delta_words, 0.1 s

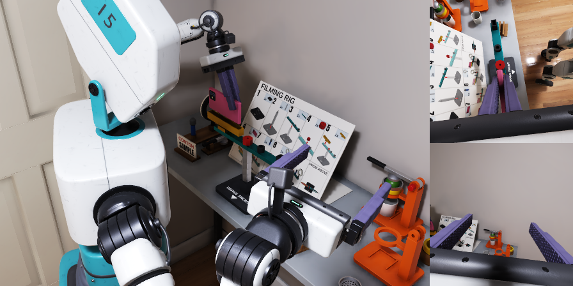R 191 434 611, 61 7 79, 78 11 -62, 128. L 50 667 1295, 26 90 -34, -79 0 -61, 11. Base. Camera 976, -1 53 85, 100 2 0

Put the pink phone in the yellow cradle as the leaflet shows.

R right 0 L down 4 tipaway 0 close 11 B500500500
